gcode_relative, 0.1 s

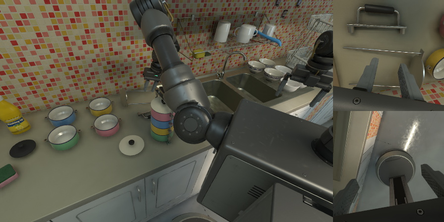R 457 -7 322, 0 0 -100, 0 -100 0, 110. L 383 635 145, -17 23 -96, -73 62 28, 36. Base. Camera -256 186 678, 67 34 -66, 51 -86 7

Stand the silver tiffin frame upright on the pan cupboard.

T2 G91 G1 X-0.2 Y1.0 Z-4.9 A-0.6 B2.2 C-6.0 S36.2
